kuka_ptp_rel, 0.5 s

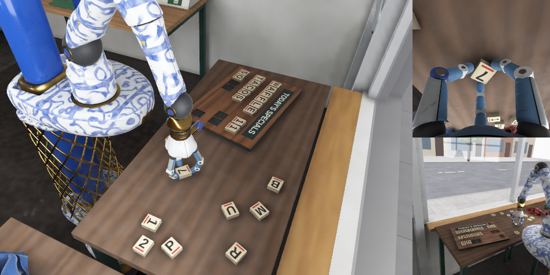R joints 14 37 4 125 -7 19 35, 421 -70 18, -1 0 -100, 78 -63 0, 40, tips 0 -24 145, 27 14 147, -26 13 147. Torso joints 575. Base. Camera 768 -626 777, -31 65 -69, 90 44 0

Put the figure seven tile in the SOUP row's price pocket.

PTP_REL {A1 0.05, A2 -5.72, A3 2.52, A4 1.61, A5 -1.01, A6 4.62, A7 -3.62}
GRIP(24.2)
